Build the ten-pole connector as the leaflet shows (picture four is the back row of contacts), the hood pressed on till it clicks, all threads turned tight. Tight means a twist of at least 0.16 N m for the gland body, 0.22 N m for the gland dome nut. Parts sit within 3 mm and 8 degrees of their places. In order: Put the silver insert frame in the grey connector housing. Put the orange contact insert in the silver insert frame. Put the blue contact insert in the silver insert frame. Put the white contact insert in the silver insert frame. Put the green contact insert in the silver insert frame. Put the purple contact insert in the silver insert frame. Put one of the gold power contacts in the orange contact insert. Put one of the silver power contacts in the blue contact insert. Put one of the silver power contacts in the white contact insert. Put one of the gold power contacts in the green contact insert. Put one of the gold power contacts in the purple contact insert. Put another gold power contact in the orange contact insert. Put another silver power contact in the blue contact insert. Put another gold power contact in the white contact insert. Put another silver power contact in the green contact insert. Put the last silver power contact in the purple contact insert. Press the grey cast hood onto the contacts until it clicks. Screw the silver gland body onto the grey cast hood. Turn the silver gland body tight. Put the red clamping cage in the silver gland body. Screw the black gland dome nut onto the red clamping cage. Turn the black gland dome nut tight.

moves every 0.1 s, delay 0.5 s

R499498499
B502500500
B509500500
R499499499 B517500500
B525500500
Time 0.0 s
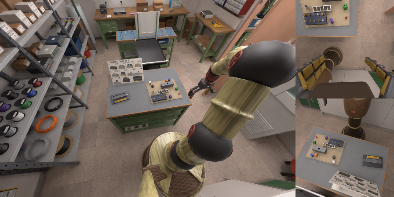C558 R606673365500600500598499521132e565539293

B532499500
B537499500
B539499500
B538500500
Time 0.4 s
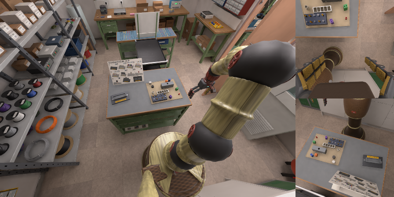C558 R606673366500600501598500521132e565539295

B536500500
B532500500
B525500500
B517500500
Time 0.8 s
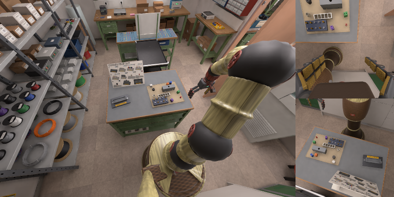C558 R606673366500600500598500521132e565539292

B508500500
hold
hold
hold
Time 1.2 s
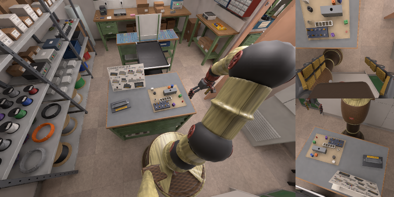C558 R606673365500600500598500521132e565539291

hold
hold
hold
hold
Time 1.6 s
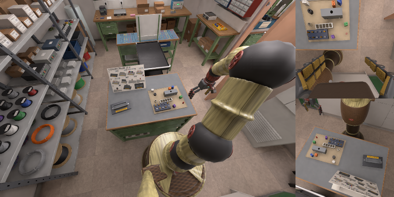C558 R606673364500600500598500521132e565539292

hold
R499493498
R498490499500501500500
R495494503500506500500
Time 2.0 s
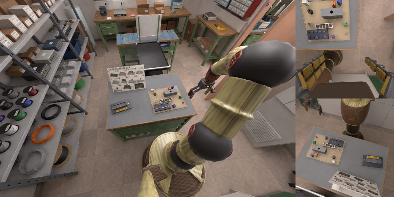C558 R606673366500600500598500521132e565539294

R489505506500513500460
R480522514500522500460
R472536520500529500460
R466547525500532500500
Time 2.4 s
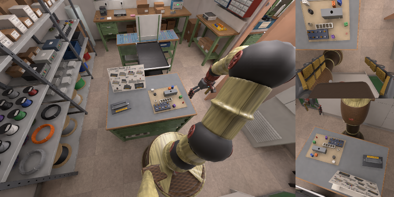C558 R606672365500600500598500521132e565539293

R463551527501533500500
R462553527501533500460
R462553527501532500460
R462553527501532500460
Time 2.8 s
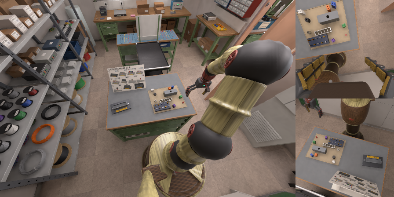C558 R599679372500600500600500492132e564542300

R462552527502533500460
R464549526502533500460
R467546523502532500462
R472543519502529500500
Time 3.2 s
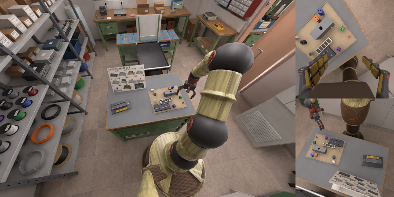C558 R587698381501600499588499452113e564550312

R477539515502526500500
R484533510501520500500
R490527507501513500500
R496517502501506501500
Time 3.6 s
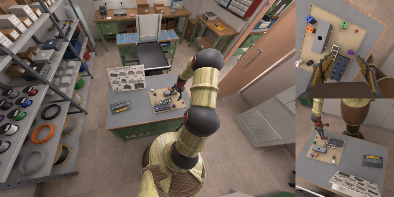C558 R572720393501600499557499418077e560565329

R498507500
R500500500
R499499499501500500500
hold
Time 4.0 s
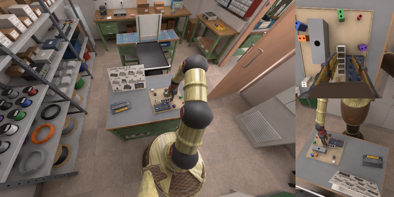C558 R564735399501600499527499404053e556578340

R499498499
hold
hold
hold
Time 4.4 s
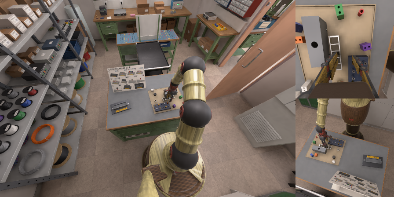C558 R563739399500600500524500403053e556582342

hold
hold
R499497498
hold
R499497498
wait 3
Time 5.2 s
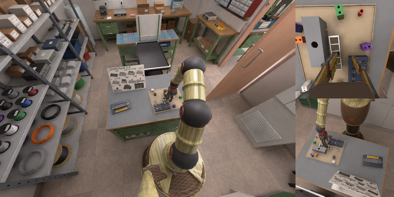C558 R563739399500600500524500403053e556582342

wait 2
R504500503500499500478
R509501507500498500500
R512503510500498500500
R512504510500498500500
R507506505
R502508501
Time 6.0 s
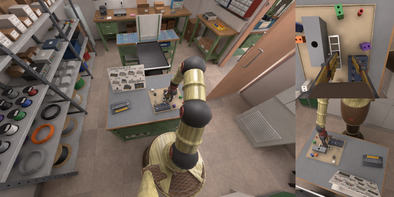C558 R563739399500600500524500403053e555581342

R499509499501500499500
R499509498
R499507498
R500506498
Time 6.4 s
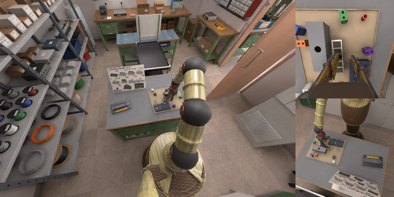C558 R567740403500600499526500403042e558585344

R501503496
R501500493
R501498490
R502498489
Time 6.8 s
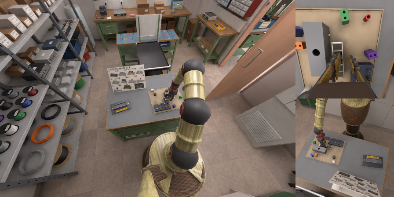C558 R568745403500600500527500404031e559589346

R502498489
R502498489
R501498491
R501498494
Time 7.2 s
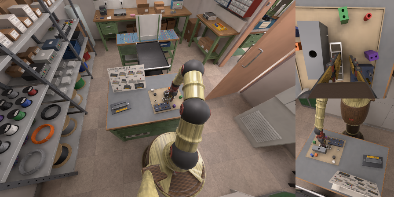C558 R569747402500600500527500404031e559589346

R500495498
R499492500500500500520
R499488501
R498486501
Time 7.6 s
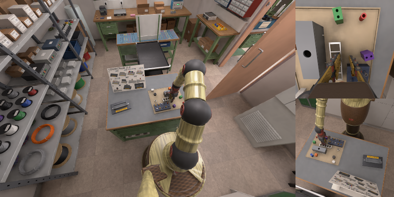C558 R570747398500600500527500404031e560588344

R496486503
R494489506
R492494510
R490497512
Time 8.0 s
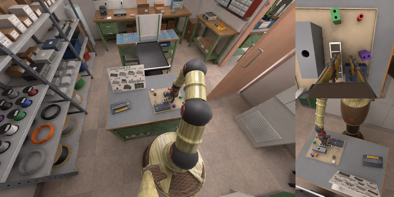C558 R570745398500600500527500404031e560586343

R490499510
R493499506
R496499501
hold
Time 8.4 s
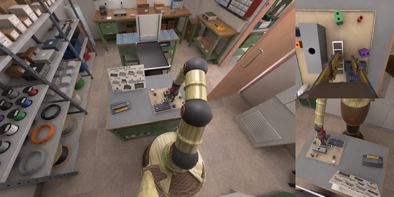C558 R569741399500600500526500404047e559584343

hold
hold
hold
hold
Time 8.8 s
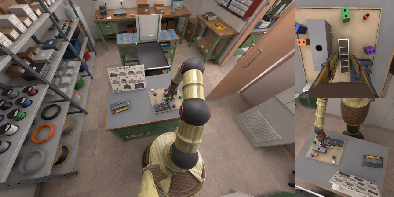C558 R565741403500600500527500404051e557585344

hold
R500502499
R500505499
R499507499
R499507499500499500479
R499508499
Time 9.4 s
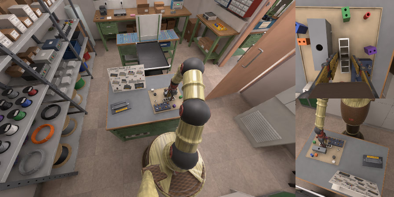C558 R565741404500600500527500404051e556585344

R500507499
hold
R499500498
R499498498501500500490
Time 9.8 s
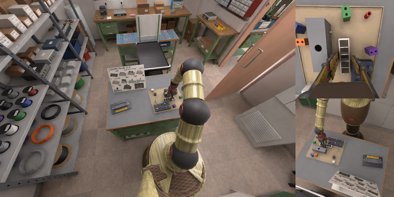C558 R565743404500600500526500404051e557587345

R499498498500500500490
R499498499500500500490
hold
hold
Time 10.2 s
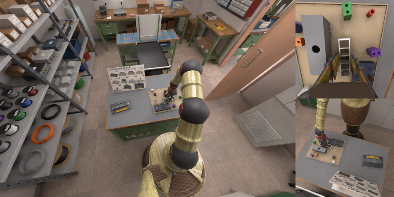C558 R565746404500600500527500404039e557589346

hold
R499492498
R497484498
R487476497
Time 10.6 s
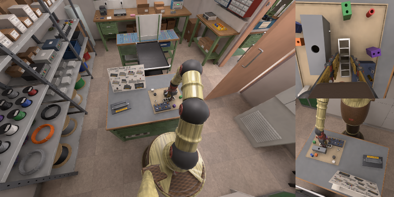C558 R565746404500600500527500404038e557589346

R474473495
R457478492
R443486490500499500500
R434493488
